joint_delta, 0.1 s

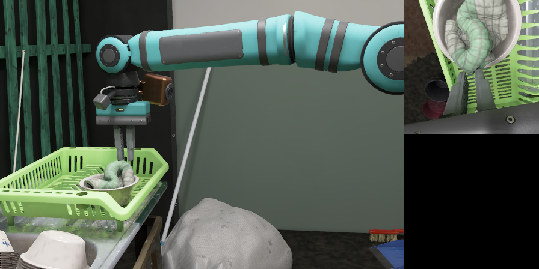R joints -31 50 44 0 86 77, 950 535 121, 0 0 -100, 72 70 0, 12. Camera 80 1006 371, 77 -61 -21, -63 -78 -2

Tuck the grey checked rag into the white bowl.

R491502515498484510500
